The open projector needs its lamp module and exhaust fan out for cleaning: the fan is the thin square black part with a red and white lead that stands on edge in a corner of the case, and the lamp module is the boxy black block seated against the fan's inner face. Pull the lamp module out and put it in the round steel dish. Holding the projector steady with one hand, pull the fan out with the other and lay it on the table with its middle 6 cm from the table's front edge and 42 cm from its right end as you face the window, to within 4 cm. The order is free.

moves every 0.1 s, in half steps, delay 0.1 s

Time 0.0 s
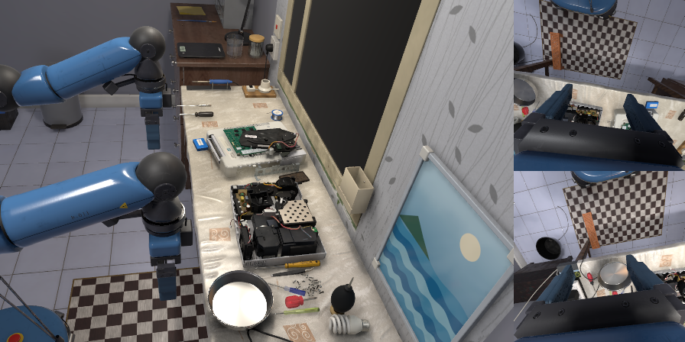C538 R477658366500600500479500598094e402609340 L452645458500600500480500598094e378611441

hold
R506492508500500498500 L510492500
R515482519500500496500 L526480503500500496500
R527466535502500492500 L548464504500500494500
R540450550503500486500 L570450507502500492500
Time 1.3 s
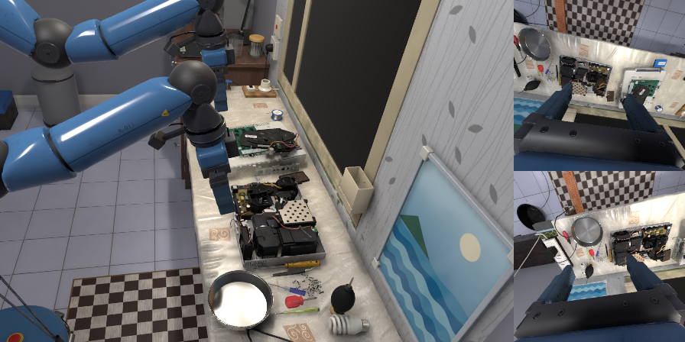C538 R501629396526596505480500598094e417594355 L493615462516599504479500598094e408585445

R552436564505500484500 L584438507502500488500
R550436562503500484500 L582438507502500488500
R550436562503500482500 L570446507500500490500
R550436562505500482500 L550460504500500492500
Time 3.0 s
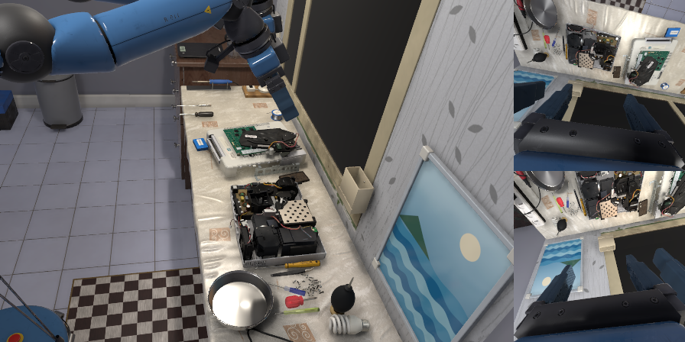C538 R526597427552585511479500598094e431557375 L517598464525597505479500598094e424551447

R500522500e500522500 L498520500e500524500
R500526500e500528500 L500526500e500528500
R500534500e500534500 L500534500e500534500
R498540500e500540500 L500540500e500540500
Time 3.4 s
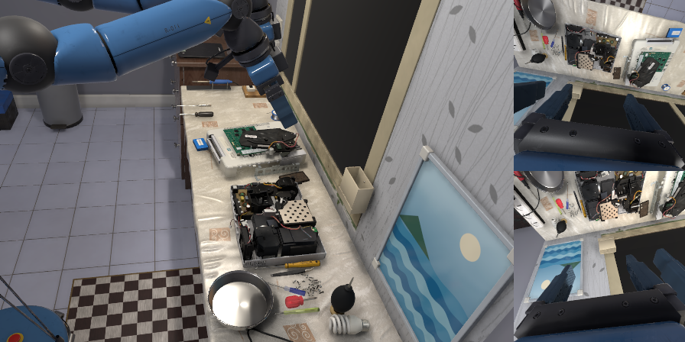C538 R526602427552585511479500598094e431561375 L517602464525597505479500598094e424556447

R498544500e500542500 L500546500e500544500
R500550500e500544500 L498552500e498546500
R500548500e500544500 L498548500e498546500
R498544498e500544500 L500544500e500544500
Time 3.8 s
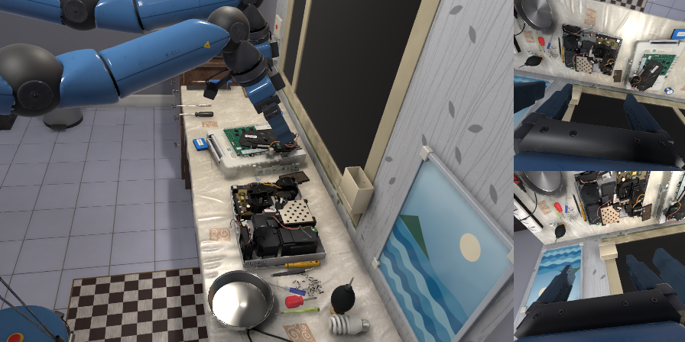C538 R526612427552585511479500598094e431571375 L517613464525597505479500598094e424566447

R498542500e500542500 L500540500e500540500
R500540500e500540500 L500538498e500540500
R500538500e500540500 L500538498e500542500
R498540500e500542500 L500540500e500542500
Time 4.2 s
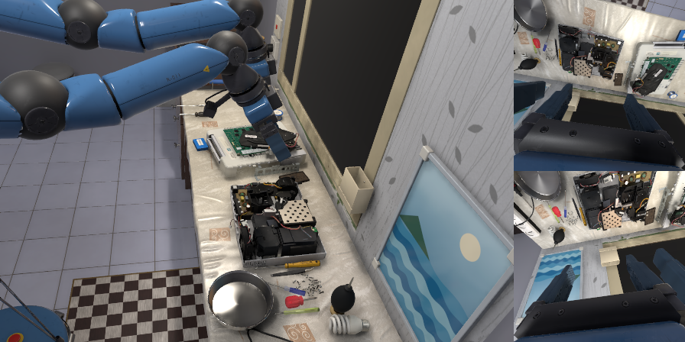C538 R526622427552585511479500598094e431580375 L517623464525597505479500598094e424575447

R498542500e500542500 L500542500e500542500
R500540500e500542500 L498540500e500542500
R500540500e500542500 L498540500e500544500
R500542498e500544500 L500542500e500544500
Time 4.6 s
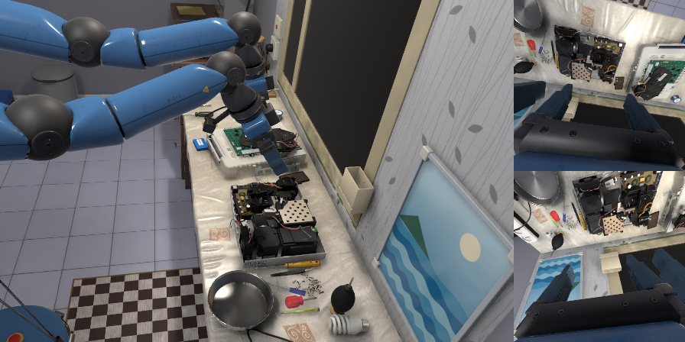C538 R526631427552585511479500598094e431590375 L517632464525597505479500598094e424585447

R498544498e500544500 L500544500e500544500
R498542500e500542500 L500540500e500542500
R500538500e500540500 L500538500e500540500
R500540500e500540500 L500540500e500542500
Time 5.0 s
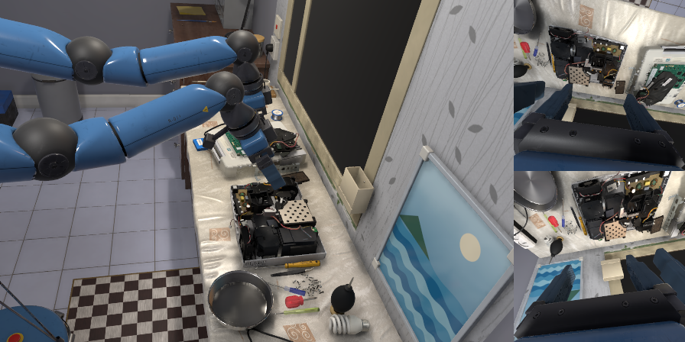C538 R526641427552585511479500598094e431599375 L517642464525597505479500598094e424594447

R498542500e500542500 L498542500e500544500
R498540500e500540500 L498540500e500542500
R500538500e500538500 L500538500e500538500
R500536500e500538500 L500536500e500538500
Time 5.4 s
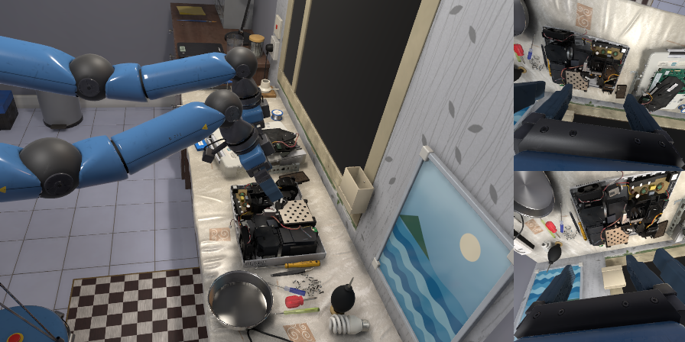C538 R526650427552585511479500598094e431608375 L517651464525597505479500598094e424604447

R500538500e500540500 L500538500e500540500
R500540500e500542500 L500540500e500542500
R498544500e500544500 L500544498e500546500
R498542500e500544500 L500542498e500544500
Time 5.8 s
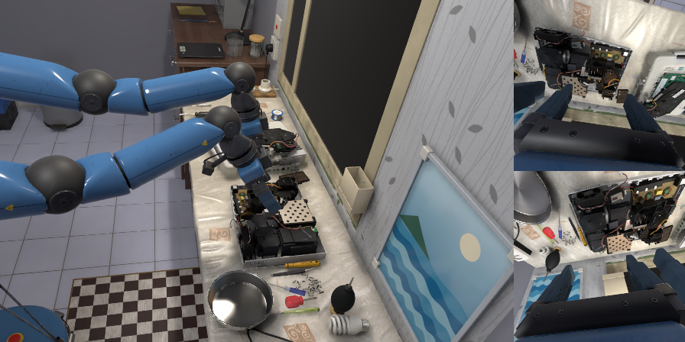C538 R526659427552585511479500598094e431617375 L517660464525597505479500598094e424612447

R500542500e500542500 L498542500e500544500
R500540500e500542500 L498540500e500542500
R500540500e500542500 L500540500e500542500
R498542500e500544500 L500542500e500542500
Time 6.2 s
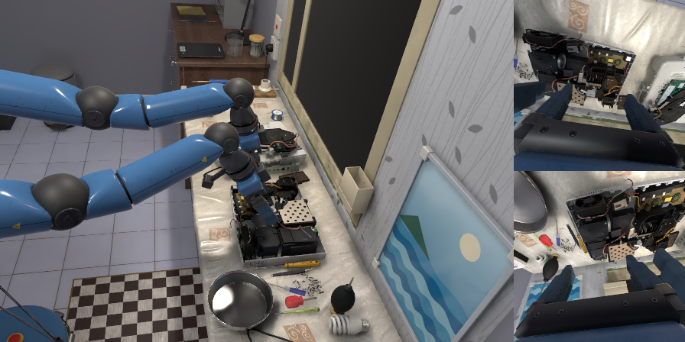C538 R526669427552585511479500598094e431627375 L517670464525597505479500598094e424622447

R498542498e500542500 L500542500e500542500
R500538500e500540500 L500538500e500540500
R500536500e500540500 L498536500e500542500
R500534500e500540500 L498532500e500540500
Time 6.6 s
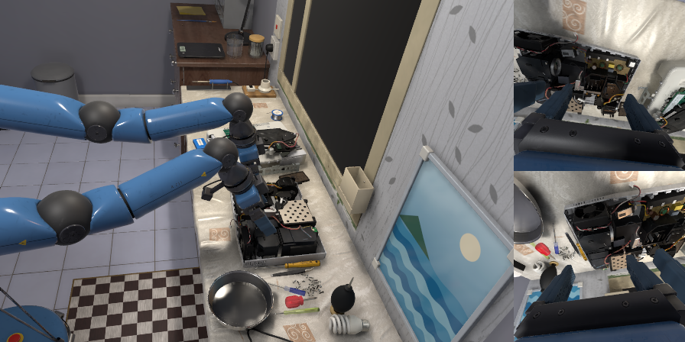C538 R526679427552585511479500598094e431639375 L517680464525597505479500598094e424634447

R500526500e500536500 L500528500e500536500
R500518500e500526500 L500520500e500524500
R498512500e500514500 L498512500
Re500504500
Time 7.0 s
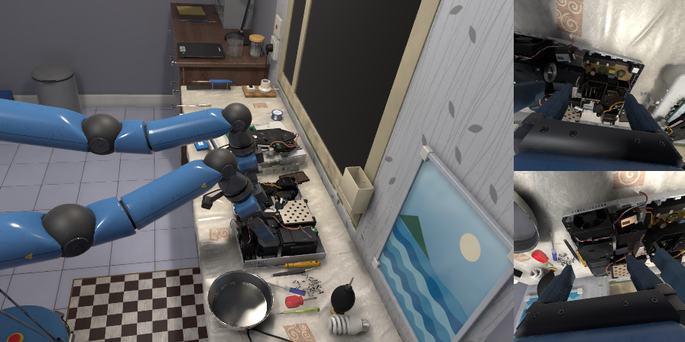C538 R526685427552585511479500598094e431644375 L517685464525597505479500598094e424639447

hold
hold
L500502498
hold
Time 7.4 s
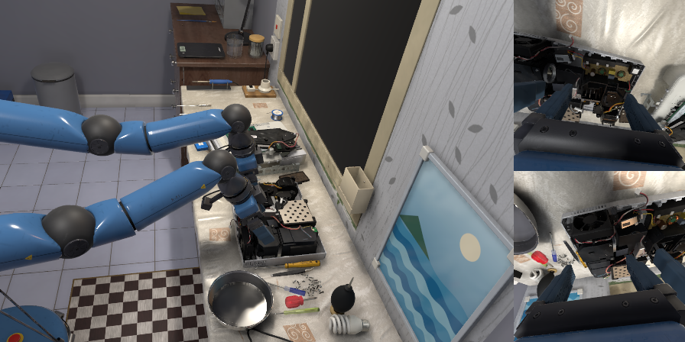C538 R526685427552585511479500598094e431645375 L517686464525597505479500598094e424640447

R500500500 L500500500
R504508502 L504508502
R510520504 L506518506
R508530502 L506528504
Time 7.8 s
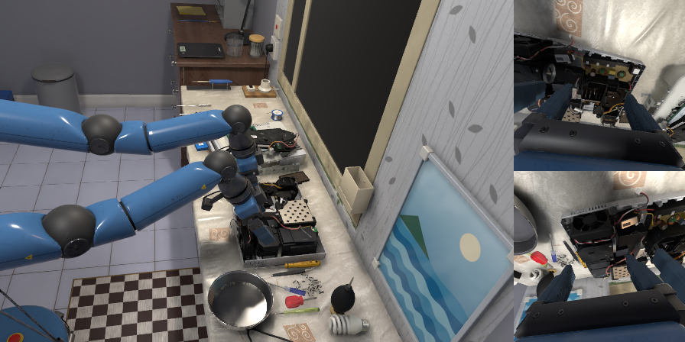C538 R527686428552585511479500598094e431644375 L518687464525597505479500598094e425638447

R502536500 L502534502
R500536500 L500532500502500500500
R500532500 L500528500
R500524500 L500522498
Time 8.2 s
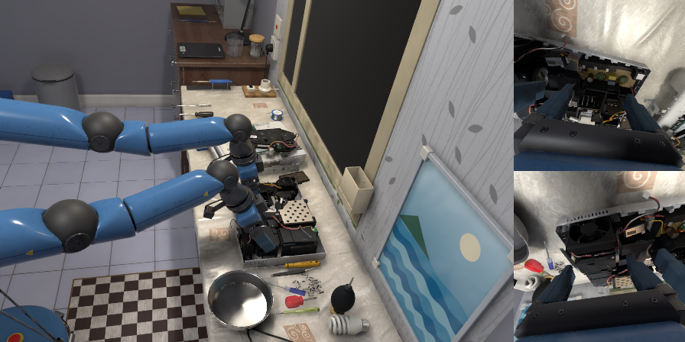C538 R528694428552585511479500598094e432641376 L518694465525597505479500598094e425637447

R500520500 L498518500
R500512500 L498512500
hold
R498500500
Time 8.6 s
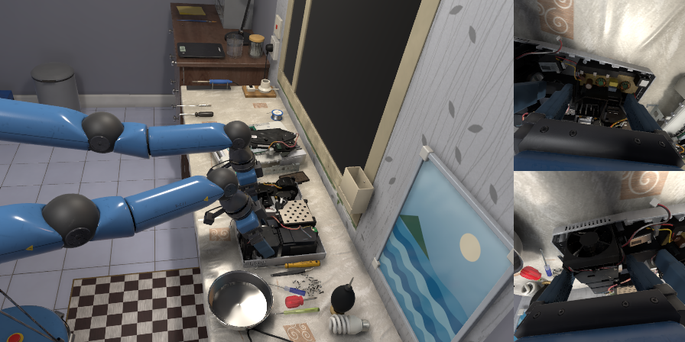C538 R528698428552585511479500598094e432638376 L518698464525597506479499598094e425637447

hold
hold
R500500500500500500460 L500498500500500500460
R500500500500500500460 L500500500500500500460
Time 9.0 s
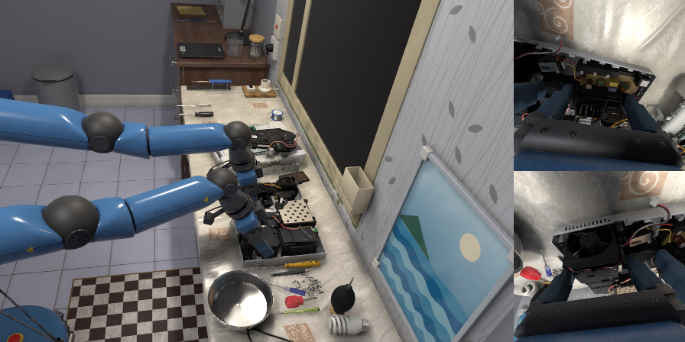C538 R528698428552585511479500598094e432639376 L518698464525597506479499598094e425637447

R500500500500500500460 L500500500500500500460
R500500500500500500460 L500500500500500500460
R500500500500500500490 L500500498500500500490
R498500500500500500490 L500500498500500500490
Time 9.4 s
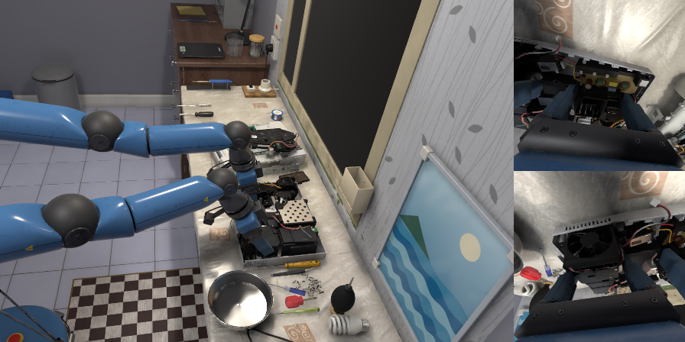C538 R528698428552585511479500598080e432638376 L518698465525597506479499598083e425637447

R498498500500500500490 L500500498500500500490
R500490502
R500478502 L500504498
R500454502
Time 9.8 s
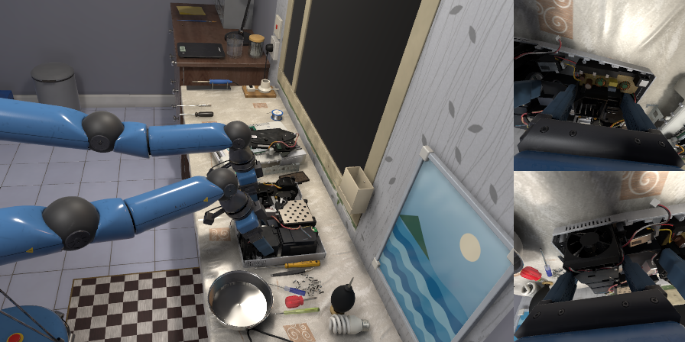C538 R528698428552585511479500598080e432639376 L518698465525597506479499598083e425637447

R498442500
R500448498
R500458500
R502474500
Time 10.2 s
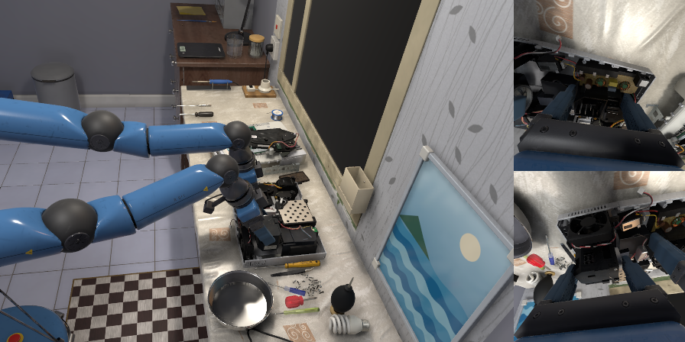C538 R527687428552585511479500598080e432641376 L518698465525597506479499598083e425637447

hold
hold
R500500500
R500498500
R498482496
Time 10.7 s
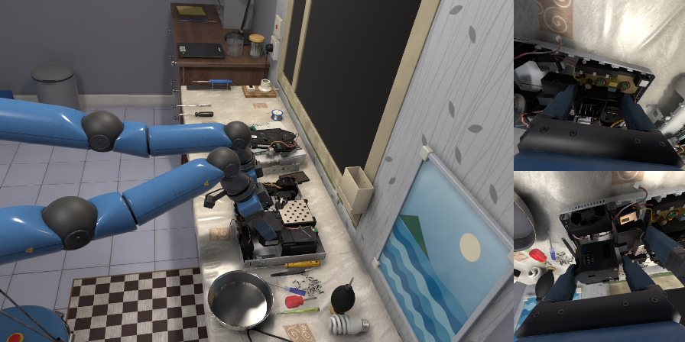C538 R528684428552585511479500598080e432640376 L518698465525597506479499598083e425637447

R498462492
R493466474
R484480449
R481492433
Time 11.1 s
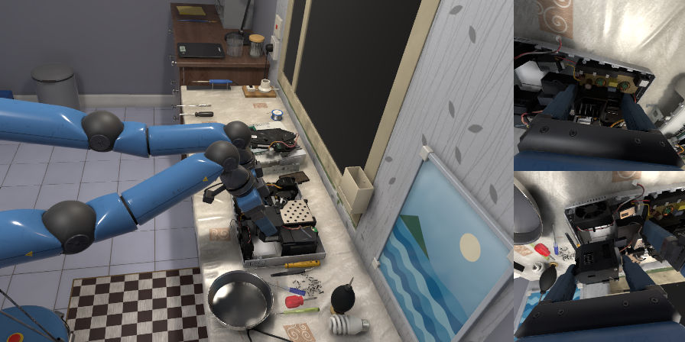C538 R527678425552585511479500598080e432644375 L518698465525597506479499598083e425637447

R475498417
R470504405
R468506399
R468506397
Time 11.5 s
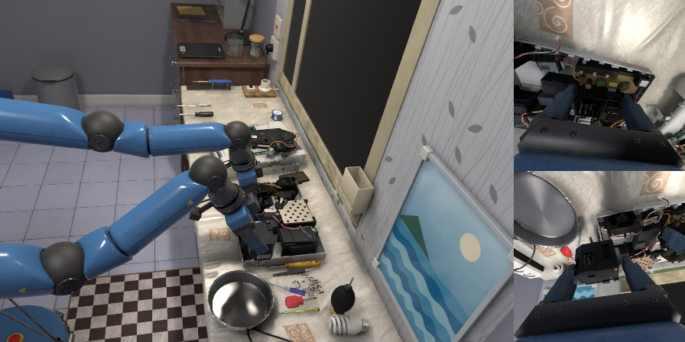C538 R521677408552585511479500598080e428663365 L518698465525597506479499598083e425637447

R470514401
R471524411
R480536441
R493542472
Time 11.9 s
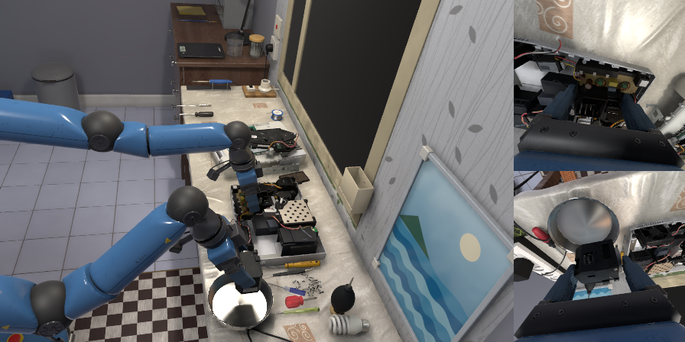C538 R514680387552585511479500598080e423676354 L518698465525597506479499598083e425637447

R498528490
R500510498
hold
R500500500
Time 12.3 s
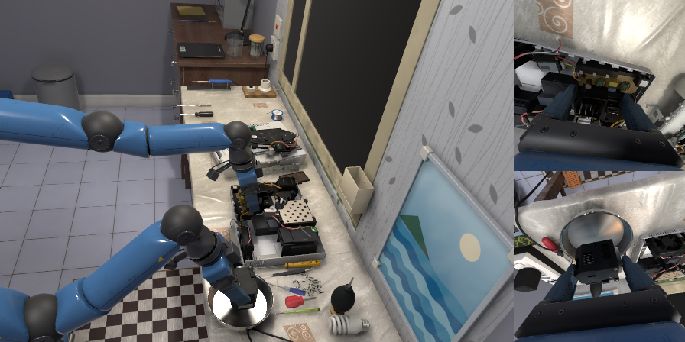C538 R513686383552585511479500598080e421680351 L518698465525597506479499598083e425637447

R500500500
R500512500
R500526500
R500534500
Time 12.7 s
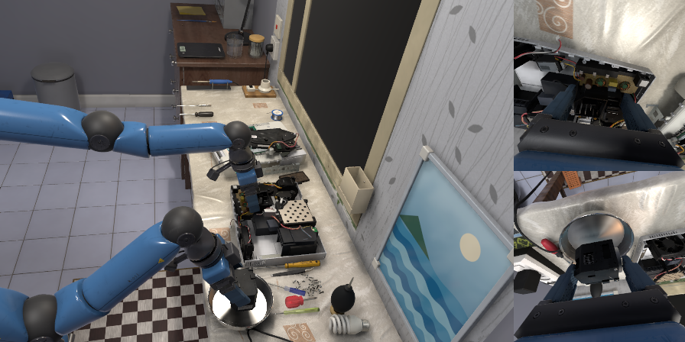C538 R513688383552585511479500598080e420681351 L518698465525597506479499598083e425637447

R500534500
R500530500
R500522500
R500512500
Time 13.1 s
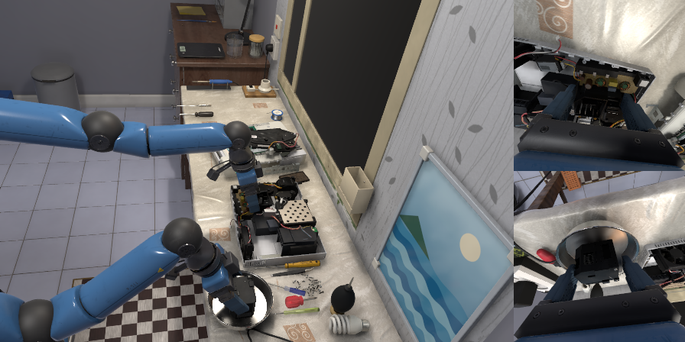C538 R513695383552585511479500598080e418683350 L518698465525597506479499598083e425637447

hold
hold
R500502498500500500514
hold
hold
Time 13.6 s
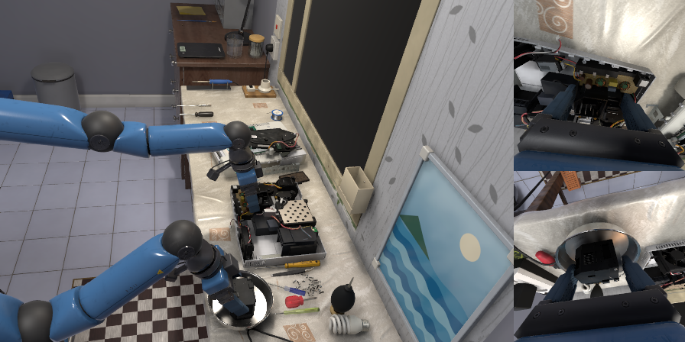C538 R513696383552585511479500598082e417684349 L518698465525597506479499598083e425637447

hold
R502494500
R500480500
R500462502
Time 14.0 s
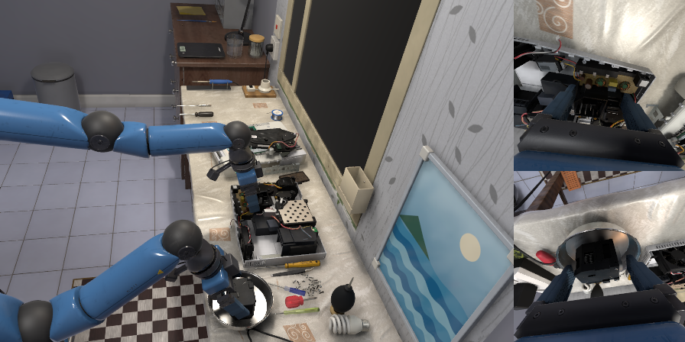C538 R513695383552585511479500598094e417684349 L518698465525597506479499598083e425637447

R502442506
R505442524500500504500
R510468554498500508500
R513492579498500512500
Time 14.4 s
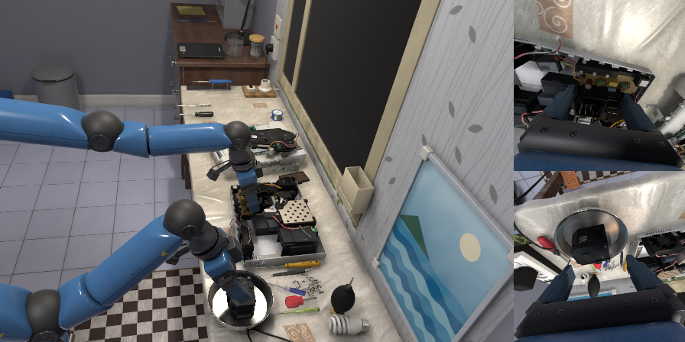C538 R513684387550586511479500598094e422678352 L518698465525597506479499598083e425637447

R515502589498500512500
R515506591498500512500
R515508591498500512500
R513508585498500512500
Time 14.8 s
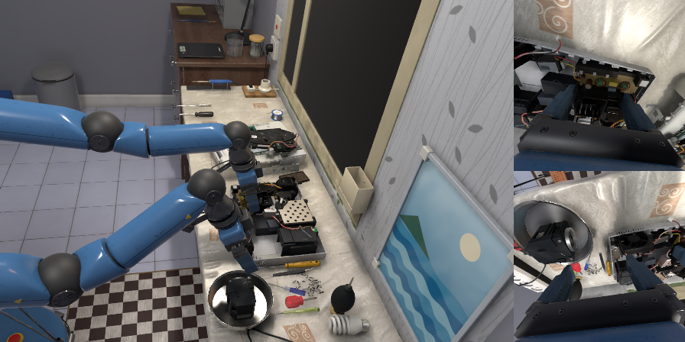C538 R517685407542590509480500598094e427665363 L518698465525597506479499598083e425637447

R511506572500500510500
R512506562500500508500
R510504548500500506500
R507502534500500504500
